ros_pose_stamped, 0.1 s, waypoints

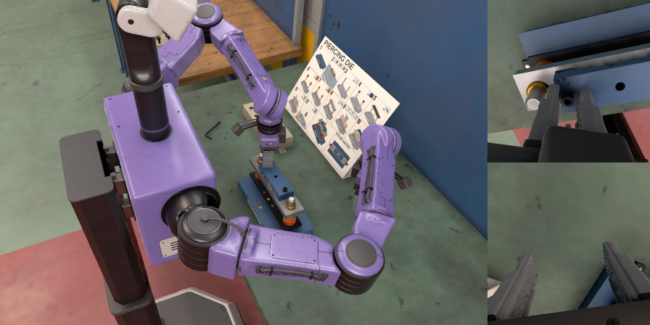R 541 -140 153, 0 0 -100, -81 -59 0, 72. L 356 81 166, 0 0 -100, -36 -93 0, 22. Base. Camera -37 -735 1077, 26 65 -71, 93 -37 -1
right_pose: {position: {x: 0.5408, y: -0.1399, z: 0.1531}, orientation: {x: -0.891, y: 0.453, z: 0.001, w: 0.001}}
right_gripper: {position: 0.0719}
left_pose: {position: {x: 0.3562, y: 0.0812, z: 0.1665}, orientation: {x: -0.983, y: 0.184, z: 0.000, w: 0.001}}
left_gripper: {position: 0.0220}
base: {forward: 0.0000, left: 0.0000, turn_left: 0.000}

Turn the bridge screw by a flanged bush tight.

right_pose: {position: {x: 0.5399, y: -0.1396, z: 0.1526}, orientation: {x: -0.891, y: 0.453, z: 0.001, w: 0.001}}
left_pose: {position: {x: 0.3559, y: 0.0811, z: 0.1663}, orientation: {x: -0.983, y: -0.185, z: -0.001, w: 0.001}}
left_gripper: {position: 0.0211}
base: {forward: -0.0002, left: 0.0000, turn_left: 0.001}
